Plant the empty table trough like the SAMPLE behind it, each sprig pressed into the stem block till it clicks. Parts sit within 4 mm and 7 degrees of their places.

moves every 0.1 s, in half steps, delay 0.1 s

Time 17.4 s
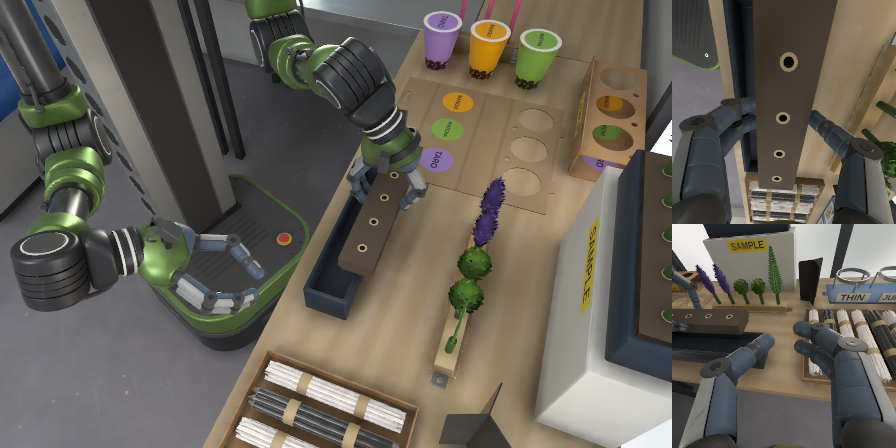C554 R469643329591537481480500402021t500481645i512518647m488518647e385645400 L521660380496600500593504463051t500534645i512465646m488465646e472636459

L513520509499500510500
L506524505499500512500
L504524502499500512500
L504522502
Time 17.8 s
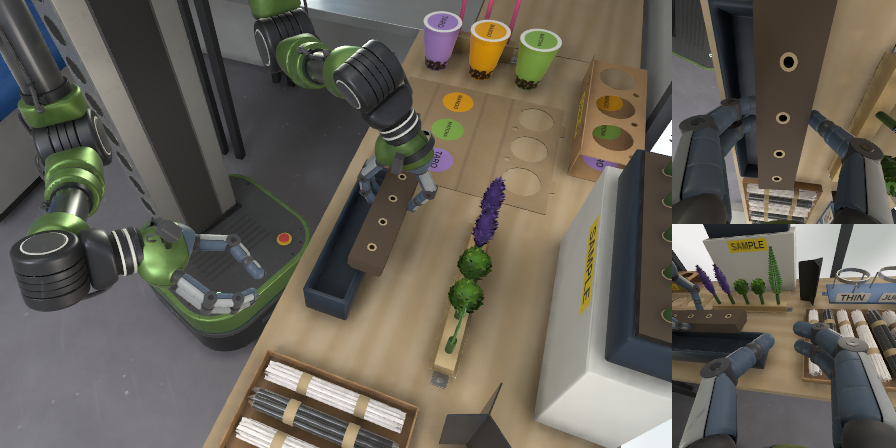C554 R468643329591537481480500402021t500481645i512518647m488518647e385645400 L522663381491600500593509463051t500534645i512465646m488465646e473636459

L504518502
L504516504
L504516504
L505516507500500498500
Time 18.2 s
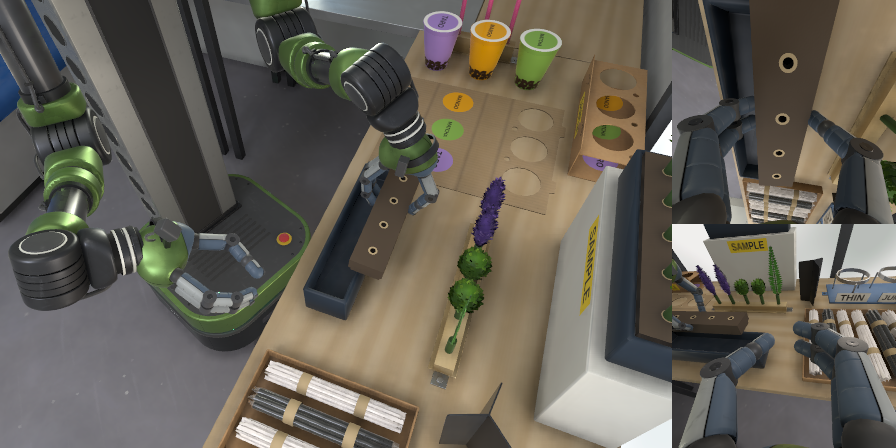C554 R468643329591537481479500402021t500481645i512518647m488518647e385645400 L522664380489599499592510463051t500533645i512464646m488464646e474636459

L503518508501500494500
L501520508501500488500
L497524508502500482500
L493530505502500480500
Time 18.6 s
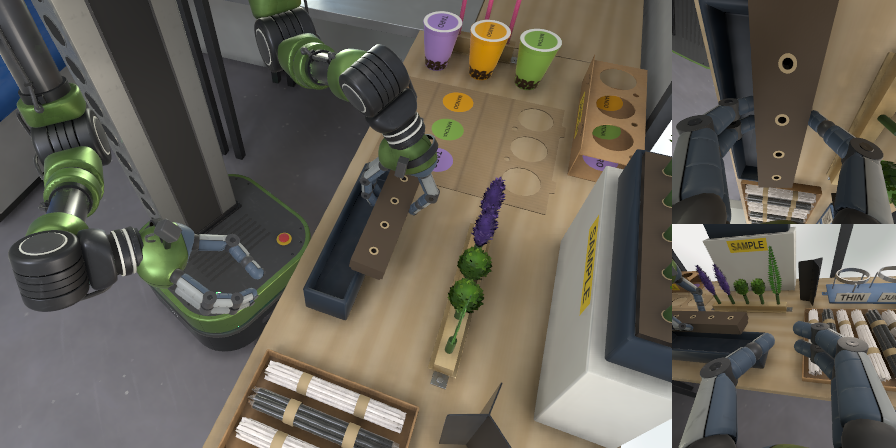C554 R468643329591537481480500402021t500481645i512518647m488518647e385645400 L523664380493600499593506463051t500533645i512464645m488464646e473636460

L493532505502500484500
L495530506501500490500
hold
hold
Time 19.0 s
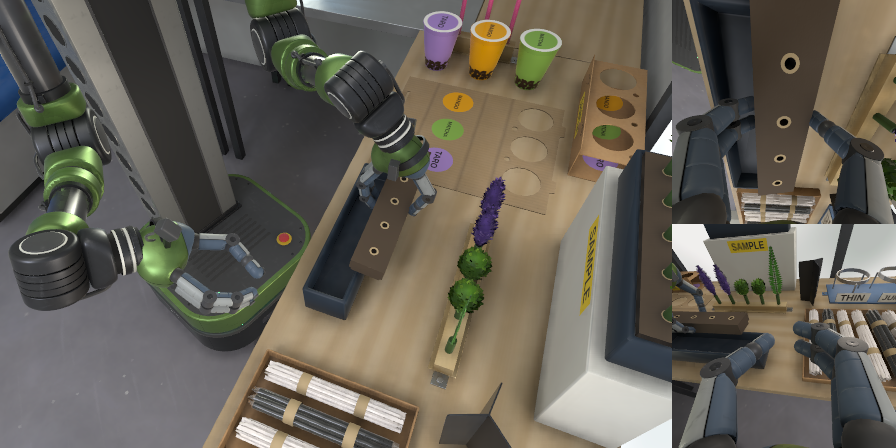C554 R468643329591537481480500402021t500481645i512518647m488518647e385645400 L522666381500600499593500463052t500533644i512464645m488464645e471637461

hold
hold
L501522506
hold
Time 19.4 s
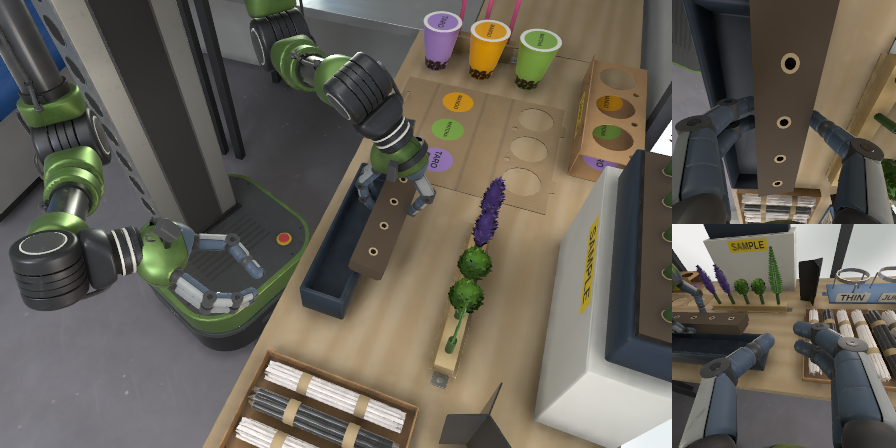C554 R468643329591537481480500402021t500481645i512518647m488518647e385645400 L522666380499600500593501463052t500533644i512464645m488464645e471637461

hold
hold
L499496506
L499472506
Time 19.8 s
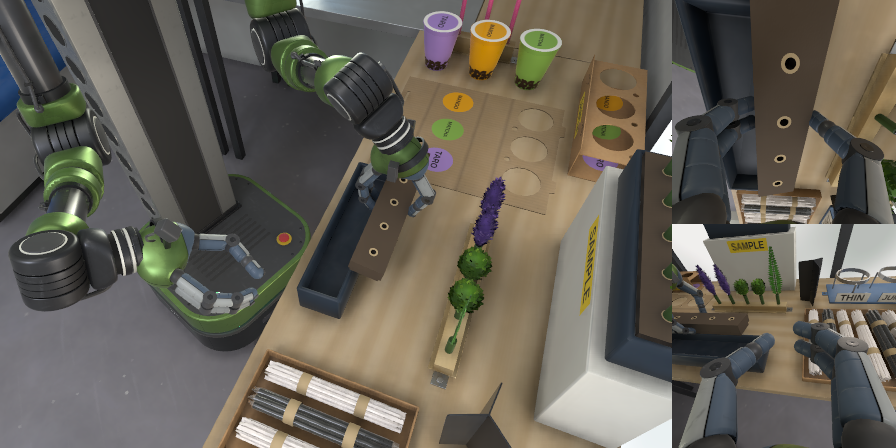C554 R468643329591537481480500402021t500481645i512518647m488518647e385645400 L522666381499600500593501463052t500533645i512464645m488464645e471637461

L501458506
L500450504
L498462504
hold
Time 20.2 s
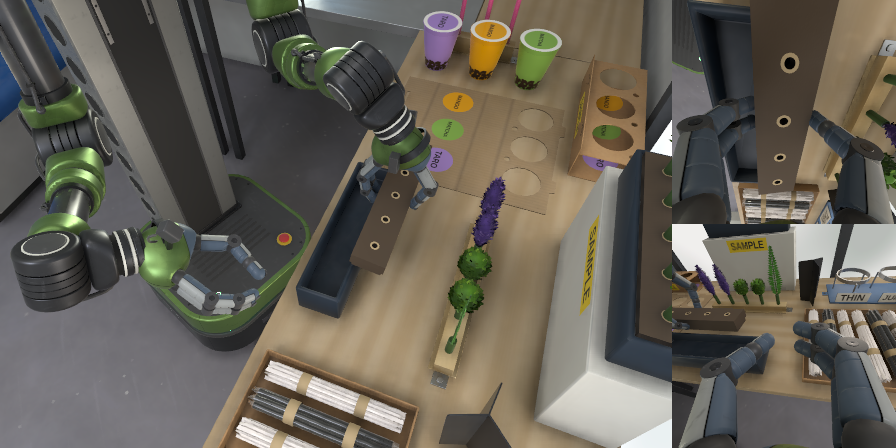C554 R469643329591537481480500402021t500481645i512518647m488518647e385645400 L522660381500600500593500463052t500533645i512464646m488464646e471637460

hold
L500496502
hold
hold
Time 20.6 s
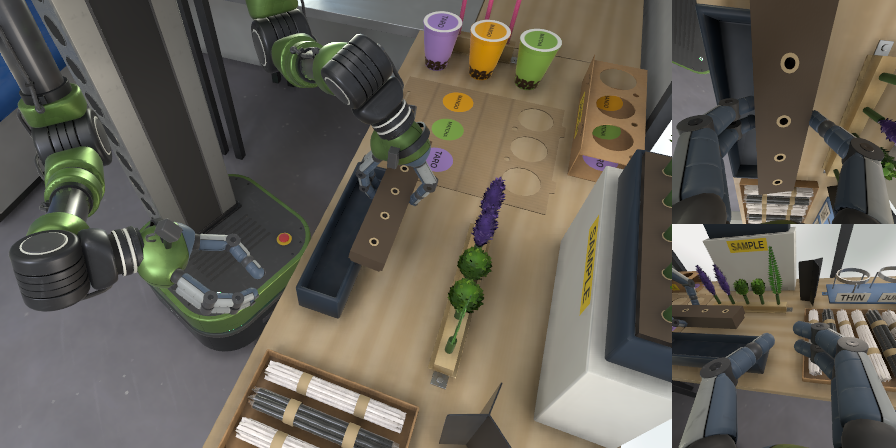C554 R469643329591537481480500402021t500481645i512518647m488518647e385645400 L522659381500600500593500463052t500533645i512464646m488464646e471637460

L498512504504500500500
L497528506506500503500
L500536504510500505500
L500534502509500507500
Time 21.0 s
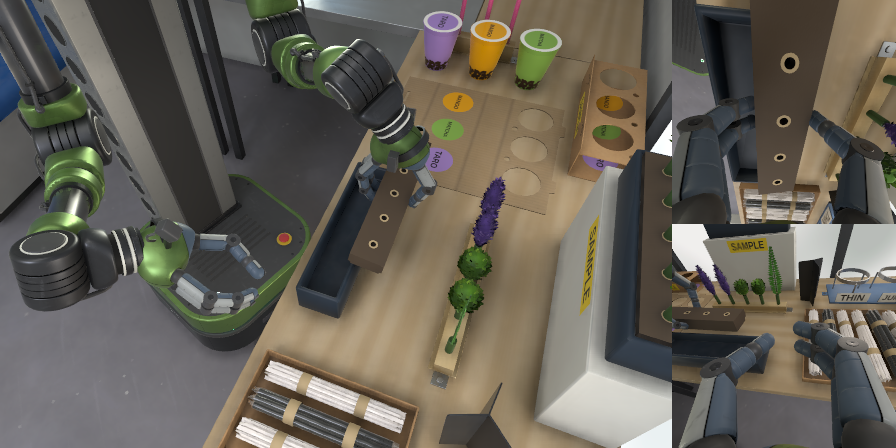C554 R468643329591537481480500402021t500481645i512518647m488518647e385645400 L522663381499600504593503463052t500533645i512464646m488464646e471637460

L502526502507500507500
L500520502
L502514500
L502510498
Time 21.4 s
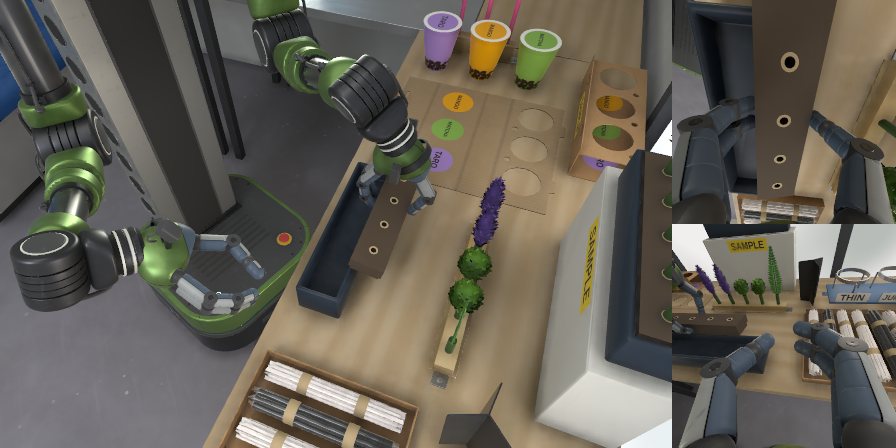C554 R468643329591537481480500402021t500481645i512518647m488518647e385645400 L522666381496600506593506463052t500533645i512464646m488464646e472636459

L502510496500500498500
L500510496498500496500
L498512498495500493500
L496516502489500489500
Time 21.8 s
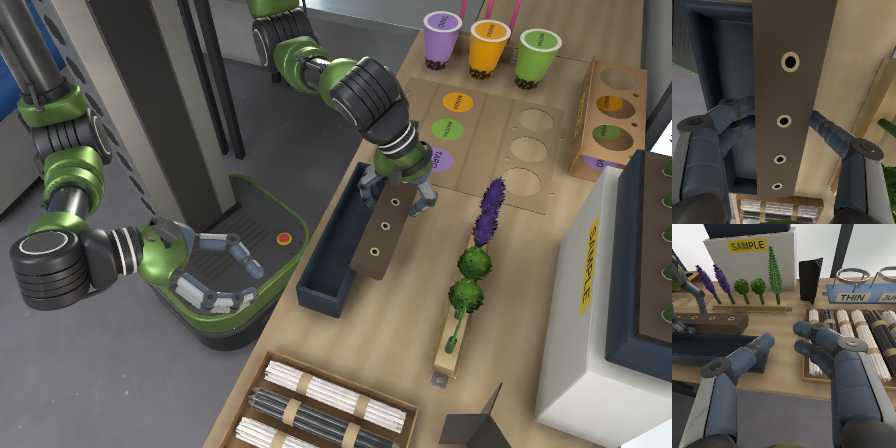C554 R468643329591537481480500402021t500481645i512518647m488518647e385645400 L523666380498600505593504463052t500534645i512464646m488464646e472636458

L493516505487500489500
L493518507487500487500
hold
hold
